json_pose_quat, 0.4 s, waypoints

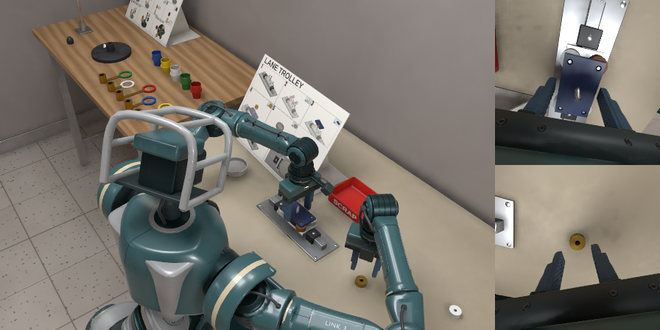R 367 -303 63, -1 0 -100, 36 -93 -1, 42. L 394 -57 61, 0 0 -100, -99 12 0, 64. Base. Camera -360 -650 1029, 52 55 -65, 73 -69 0
{"right": {"position": [0.367, -0.303, 0.063], "rotation": [0.003, -0.983, -0.185, 0.002], "gripper": 0.042}, "left": {"position": [0.394, -0.057, 0.061], "rotation": [0.000, 0.663, -0.749, 0.001], "gripper": 0.064}, "base": [0.000, 0.000, 0.000]}

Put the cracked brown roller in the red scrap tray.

{"right": {"position": [0.367, -0.303, 0.090], "rotation": [0.004, -0.982, -0.191, 0.002]}, "left": {"position": [0.394, -0.058, 0.055], "rotation": [-0.004, 0.663, -0.748, -0.002], "gripper": 0.042}}
